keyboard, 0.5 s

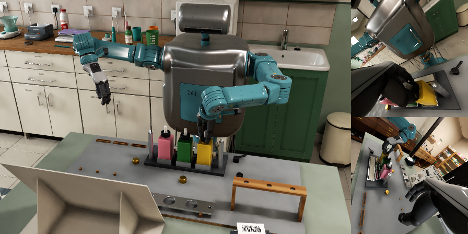R -280 580 1264, 1 100 1, 50 0 -86, 42, tips 15 18 124, 24 75 125, 6 75 126. L 107 682 1143, -1 100 -2, 24 -2 -97, 27, tips 16 -27 124, 23 -69 125, 6 -68 124. Base. Camera 834, 0 46 89, 100 0 0

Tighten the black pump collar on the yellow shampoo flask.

R> x1 L> f1 w1 e42 x17 thumb -3 -1 0 middle 1 -2 2
